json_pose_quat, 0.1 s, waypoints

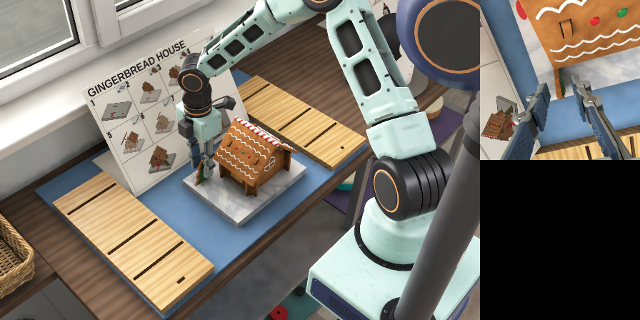R 542 16 89, 0 -1 -100, -100 2 0, 34. Base. Camera -178 627 1052, 49 -51 -71, -72 -70 0
{"arm": {"position": [0.542, 0.016, 0.089], "rotation": [0.001, 0.701, -0.713, 0.004], "gripper": 0.034}, "base": [0.000, 0.000, 0.000]}

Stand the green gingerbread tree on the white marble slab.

{"arm": {"position": [0.542, 0.017, 0.089], "rotation": [0.002, 0.704, -0.710, 0.005], "gripper": 0.036}}
